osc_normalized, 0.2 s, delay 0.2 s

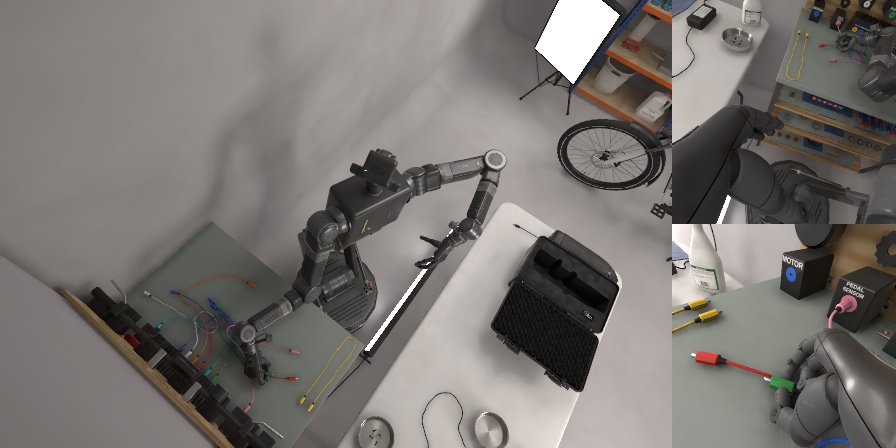R 310 -614 -1, 39 36 -85, 77 -63 9, 1, tips 18 36 107, 18 59 108, 6 43 68, -9 40 60, -21 40 55. L 236 134 258, -63 -41 -66, -71 65 27, 96, tips 15 12 123, 21 -106 124, 4 -106 125, -13 -107 122, -28 -104 102. Base. Camera 539 -696 1720, -35 35 -87, 53 84 13

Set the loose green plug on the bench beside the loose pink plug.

[0.006, 0.011, 0.053, 0.000, 0.000, 0.000, 1.00, 0.000, 0.000, 0.000, 0.000, 0.000, 0.000, 0.000, 0.003, -0.009, 0.000, 0.000, 0.000, -0.002, 0.006, -0.009, 0.000, 0.000, 0.000, 0.000, 0.000, 0.000, -1.00, 0.000, 0.000, 0.000, 0.000, 0.000, 0.000, 0.000, 0.000, 0.000, 0.000, 0.000, 0.000, 0.000, 0.000, 0.000, 0.000, 0.000, 0.000]
